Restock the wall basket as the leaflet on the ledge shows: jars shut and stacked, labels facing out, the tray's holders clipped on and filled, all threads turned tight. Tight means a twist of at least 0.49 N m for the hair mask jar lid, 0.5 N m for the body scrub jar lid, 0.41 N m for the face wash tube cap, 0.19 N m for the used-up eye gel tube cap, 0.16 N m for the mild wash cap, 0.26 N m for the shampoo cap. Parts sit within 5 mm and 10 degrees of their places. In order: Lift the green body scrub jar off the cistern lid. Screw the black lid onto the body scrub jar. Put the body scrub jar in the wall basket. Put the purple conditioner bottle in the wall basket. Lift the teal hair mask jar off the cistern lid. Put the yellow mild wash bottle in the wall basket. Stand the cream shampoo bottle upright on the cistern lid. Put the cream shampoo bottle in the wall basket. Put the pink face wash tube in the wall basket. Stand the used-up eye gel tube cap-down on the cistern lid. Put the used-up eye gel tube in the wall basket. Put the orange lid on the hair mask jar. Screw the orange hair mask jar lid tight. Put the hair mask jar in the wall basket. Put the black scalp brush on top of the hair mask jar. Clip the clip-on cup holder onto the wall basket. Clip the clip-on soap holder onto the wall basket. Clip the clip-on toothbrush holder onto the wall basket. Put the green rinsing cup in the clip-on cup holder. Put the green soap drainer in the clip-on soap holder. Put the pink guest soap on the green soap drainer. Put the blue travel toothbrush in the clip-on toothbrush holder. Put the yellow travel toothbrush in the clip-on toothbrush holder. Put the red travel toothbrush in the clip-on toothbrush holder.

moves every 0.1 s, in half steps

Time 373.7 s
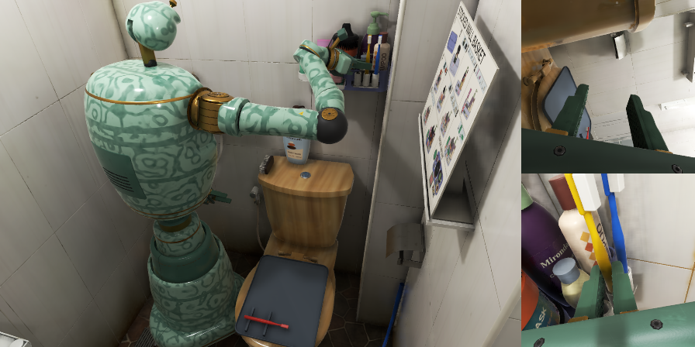C536 R577608543591531526527502404010e533613460 L444750553591500459482410459045e359690555

R496504507
R495504509
R495504509
hold
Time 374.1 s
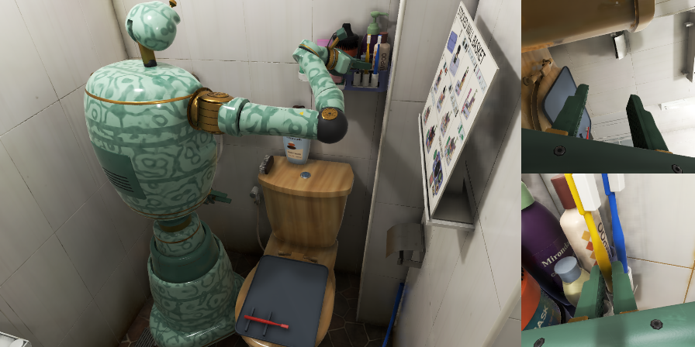C536 R577608543592531526527501404010e534613461 L444750553591500459482410459045e359690555

hold
R499500502500500500500
hold
hold
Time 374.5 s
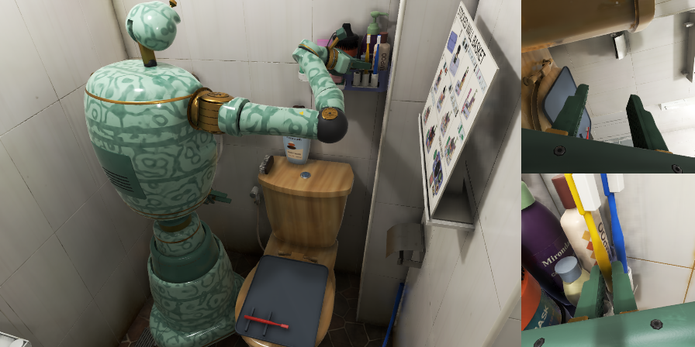C536 R576608543592531525526501404010e534613461 L444750553591500459482410459045e359690555

hold
R500500500500500500500
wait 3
R500500500500500500510
R500500500500500500506
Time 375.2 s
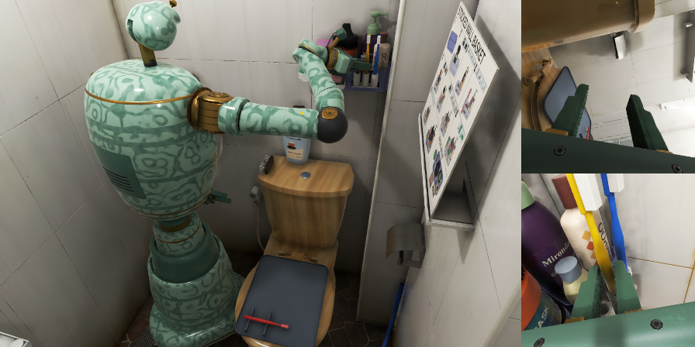C536 R576608543592531525526501404015e534613461 L444750553591500459482410459045e359690555

hold
hold
R498498499
R488500499501498502500
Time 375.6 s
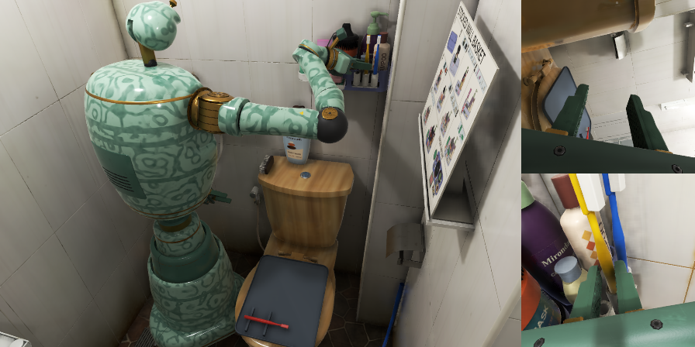C536 R577608543592531525526501404016e534613461 L444750553591500459482410459045e359690555

R467500499
R449502489501500504500
R437504480500500508500
R446518464494504527500
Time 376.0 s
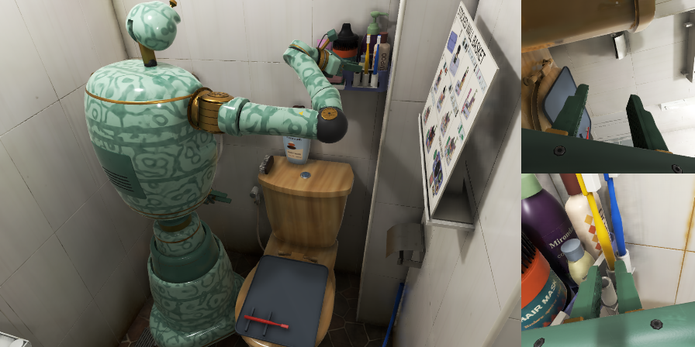C536 R567609541590534526527502404016e533612459 L444750553591500459482410459045e359690555

R465540448489510551500
R473564440486512565500
R471586435483512568515
R468602439480512563500
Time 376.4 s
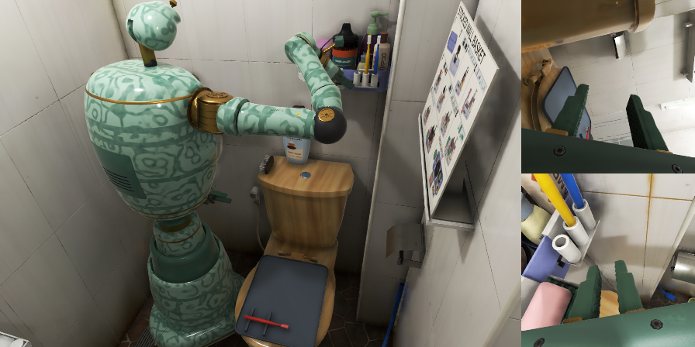C536 R560621529570569515519502402030e531610454 L444750553591500459482410459045e359690555

R466612444478510554500
R464616450480508542500
R463614454480508534500
R464612458480508527500
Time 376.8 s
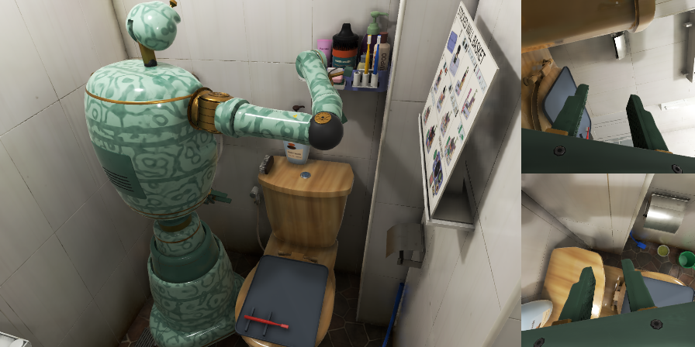C536 R553646518545589499513492401031e528610447 L444750553591500459482410459045e359690555

R464610460481508522500
R461610462482508518500
R461608462482508513500
R459606463482508511500
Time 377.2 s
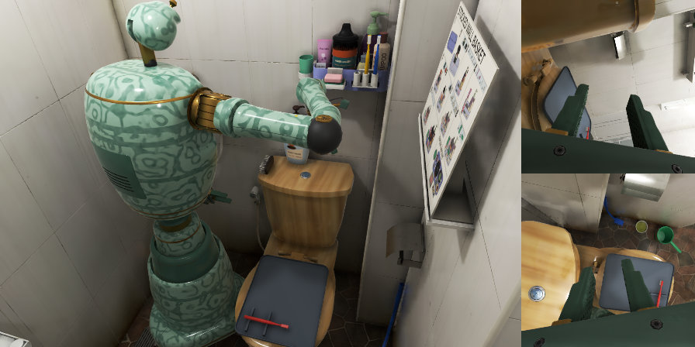C536 R546667511533593485510481402031e527612446 L444750553591500459482410459045e359690555

R455604462483510510500
R451604459483510508500
R450602456486510506500
R448600456486512506500
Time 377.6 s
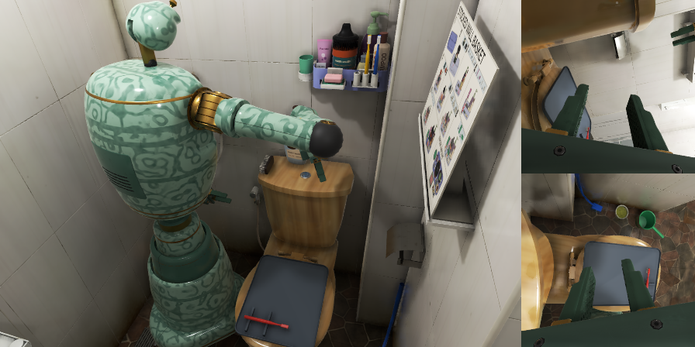C536 R536690502525592471504469405031e529617449 L444750553591500459482410459045e359690555

R447596453486514506500
R445594451488514505500
R442592448488514505500e503536520
R438590447490516505500
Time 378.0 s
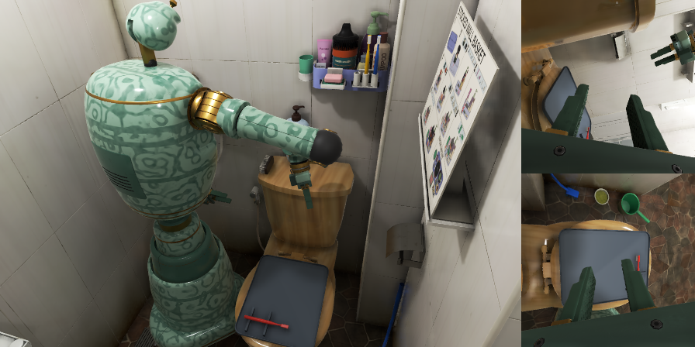C536 R524711492518590460496460408031e529626453 L444750553591500459482410459045e359690555

R438586447493516504500
R435586444494516505500
R437584442496516507500
R436582442496516507500
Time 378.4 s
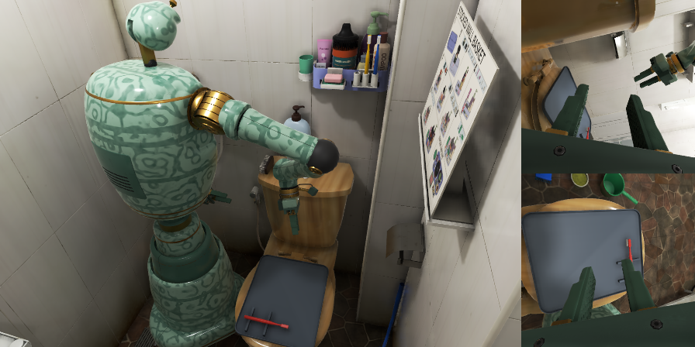C536 R511730480510588453487454412031e528635456 L444750553591500459482410459045e359690555

R436582442498516506500
R436584442500514506500
R437584442502512507500
R437584442502512507500
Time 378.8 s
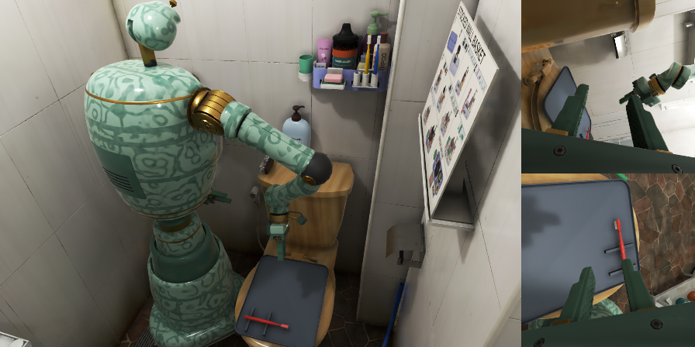C536 R495751466499587451479452415031e524646457 L444750553591500459482410459045e359690555

R439584445504512507500
R443586446504508507500
R443590446504506507500
R447586452504506507500
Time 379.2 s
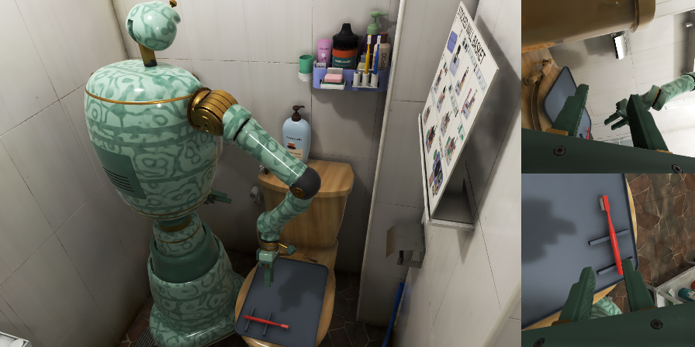C536 R482770454491588453476452416031e516658458 L444750553591500459482410459045e359690555

R454578458504504507500
R466562467505502506500
R477542479
R489522488
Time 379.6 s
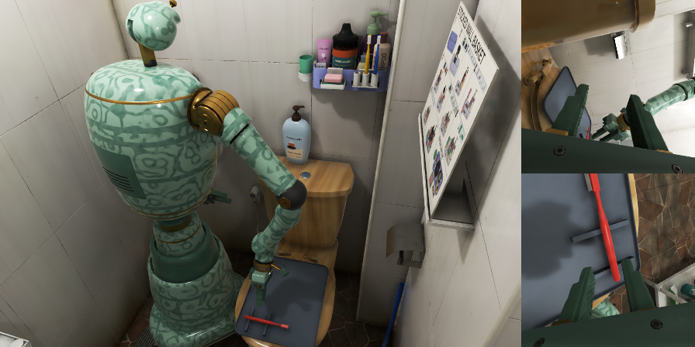C536 R474784446486588455476453415031e507668459 L444750553591500459482410459045e359690555

hold
hold
hold
R500502500
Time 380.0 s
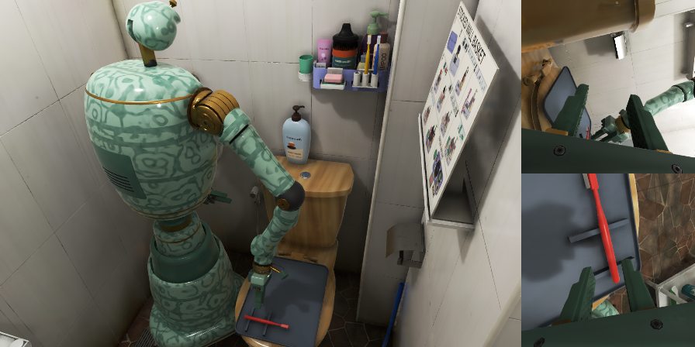C536 R474785446486588455476453415031e506668459 L444750553591500459482410459045e359690555

R502510492
R505520483
R504528480
R500532479
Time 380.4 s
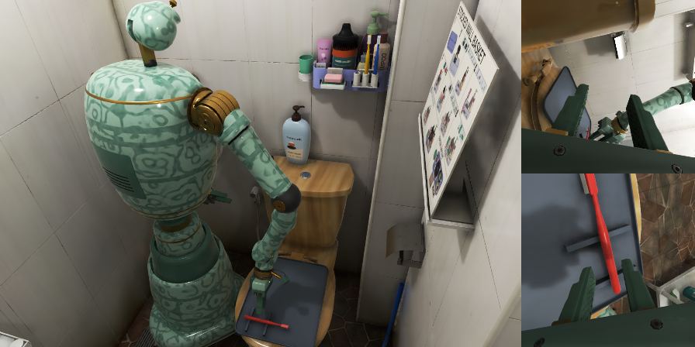C536 R475790442486588455476453415031e503671460 L444750553591500459482410459045e359690555

R495534480
R495534482500500500500
R494530484
R496524486
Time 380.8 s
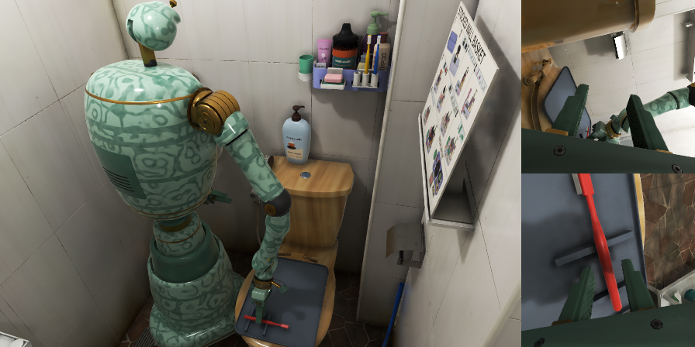C536 R474797438486588455476453415031e496676462 L444750553591500459482410459045e359690555

R498514493
R501504498
hold
R502500501500500500468
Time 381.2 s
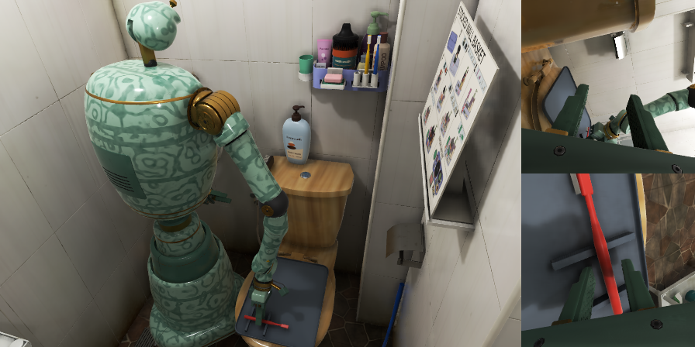C536 R473798438486588455476453415031e494678462 L444750553591500459482410459045e359690555

hold
hold
hold
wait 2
R498478499 L500500500517500492500
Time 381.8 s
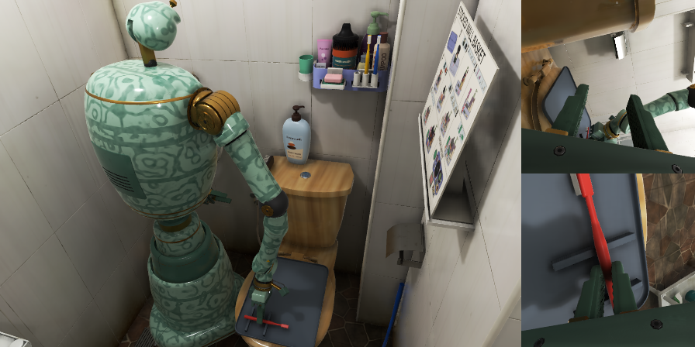C536 R474798438486588455476453415010e494678463 L444750553591500459482410459045e359690555

R499456504 L500500500538500484500
R497432526506502495500 L501498498550500477500
R491418554510504493500 L501498498560500473500
R486424585513502491500e549454487 L500498500567500471500
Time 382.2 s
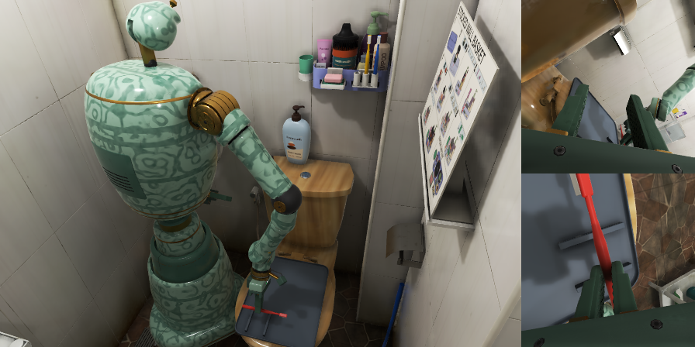C536 R473787442488590457474456414010e505668456 L444750553591500459471429436045e360690553

R484440608512500493500 L500498500574500467500
R483452618510498495500 L500500500579502464500
R483458618507498496500 L500500500581502465500
R482460620507496496500 L500498500583500464500
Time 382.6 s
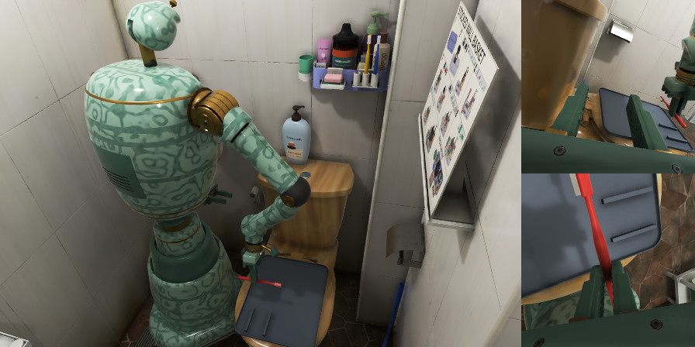C536 R470773467493594466472465410010e510665459 L444750553591500458458490410045e362690552

R484458620507496496500 L499498498584500462500
R486458621506496493500 L501498498579500463500
R488458621504496493500 L501500498576500466500
R490456622504496495500 L500500500569500470500
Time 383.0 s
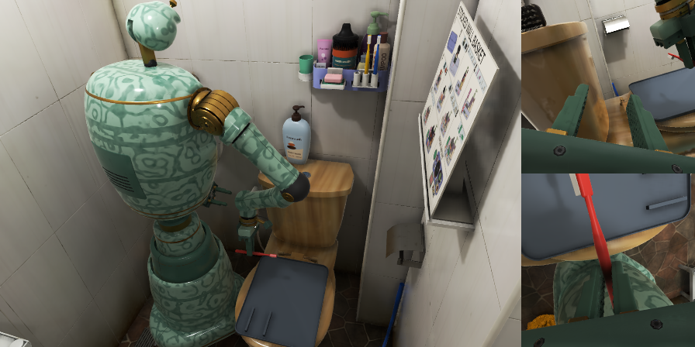C536 R467766489497595470473470408010e511668469 L444749553591500458463546419045e363690549

R490456620504496495500 L500500500562500472500
R492456621504498495500 L500498500555502476500
R494458621504500495500 L500498500545502480500
R496462622506502495500 L500500500526500489500
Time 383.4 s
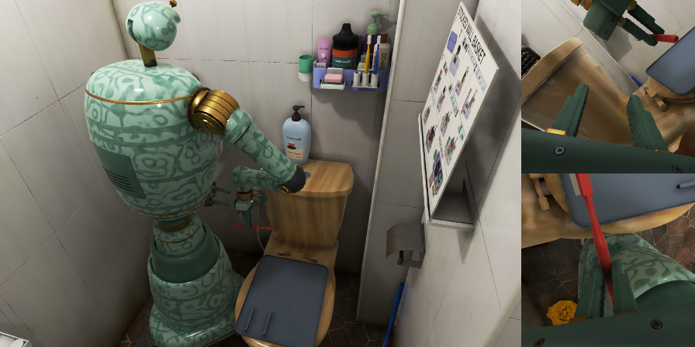C536 R466755519502596473474474407010e509672484 L444749552591500458477585452045e364689549

R493466619504508499500
R484474612503520511500
R473482602505528520500
R456490573504522516500
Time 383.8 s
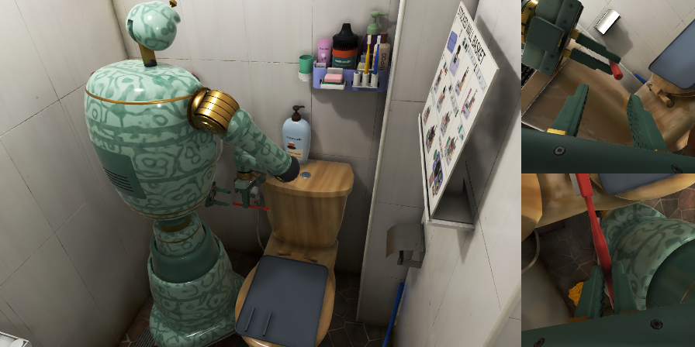C536 R462750543492597475464474410010e505673499 L444749553591500458479587455045e364689548

R446496543502510507500
R449500525
R462500516
R481500507
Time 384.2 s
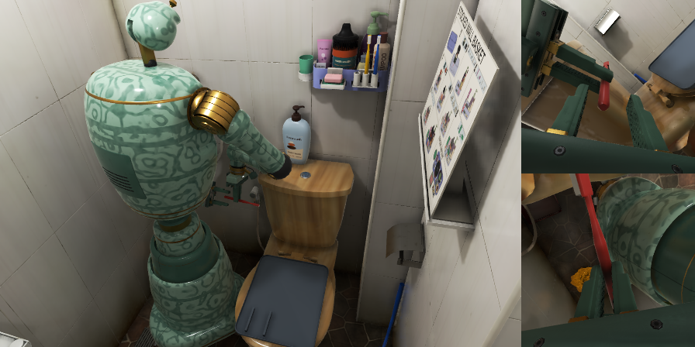C536 R452749550489597477461474412010e499675506 L444749553591500458479587455045e364689548

R493498502
hold
R500500500
L500498500500500500479
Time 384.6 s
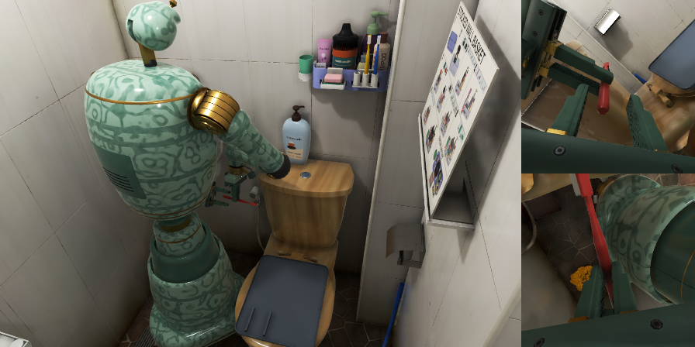C536 R451749550488597477461474412010e499675506 L444749553591500458479587455045e364689548

L502496501
L503494503500498500500
hold
hold
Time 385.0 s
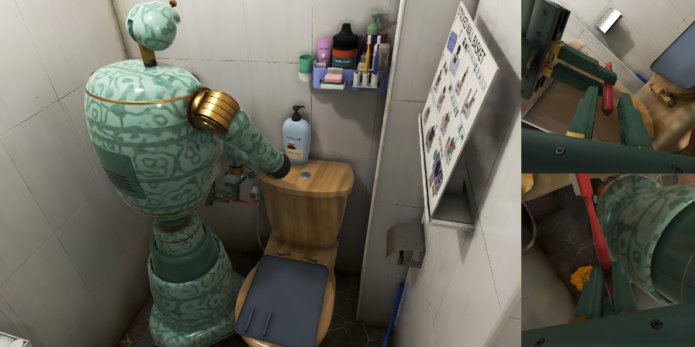C536 R451749550488597477461474412010e499675506 L444749553591500459479586454024e364689548

hold
L500498500500500500476
hold
hold
hold
